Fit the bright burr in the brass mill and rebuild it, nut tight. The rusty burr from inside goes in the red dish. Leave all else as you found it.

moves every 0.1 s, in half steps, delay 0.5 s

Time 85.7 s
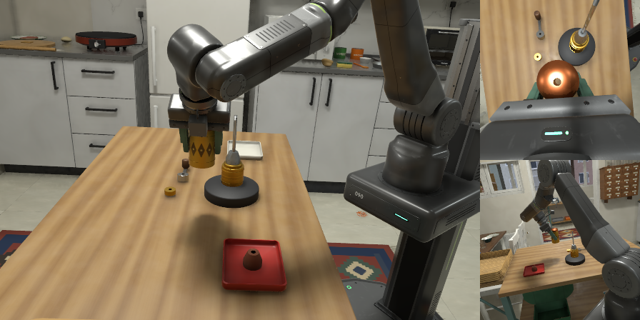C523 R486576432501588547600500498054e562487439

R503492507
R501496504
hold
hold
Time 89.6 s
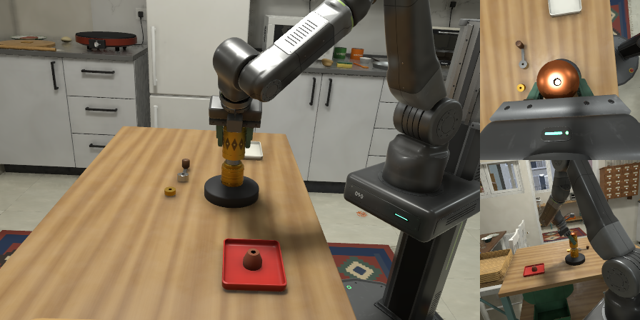C523 R503587459501588547600500498054e571476453

hold
hold
R502500502
hold
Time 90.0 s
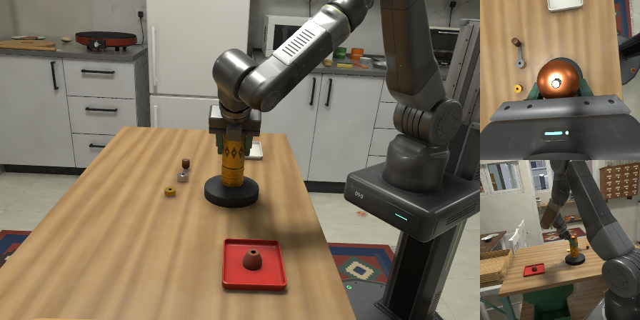C523 R503591459501588547600500498054e569478451

hold
hold
R499502504500500500518
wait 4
R502502502
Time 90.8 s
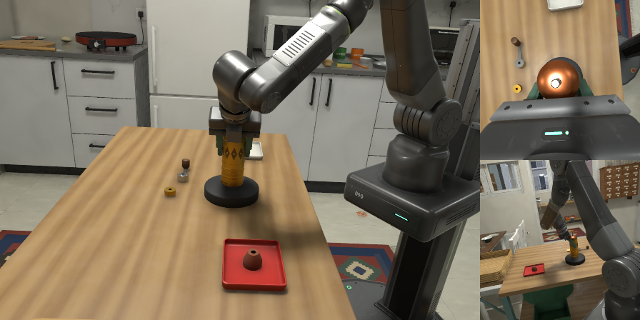C523 R503591459501588547600500498054e569478451

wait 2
R501484504
R501462504
R499430504
R500408502
R500396502496500499500
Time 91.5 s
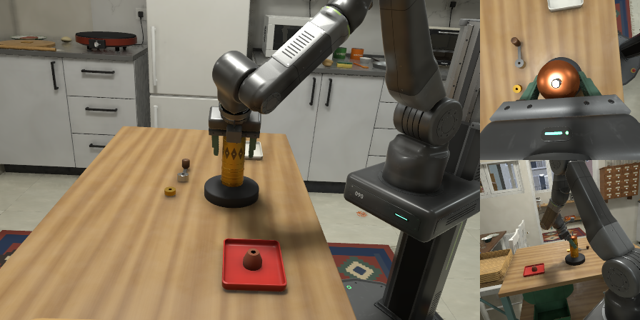C523 R502591459501588547600500498072e568478451

R497398504492500501500
R484418511488500500500
R466450518484500499472
R444496529478498500500
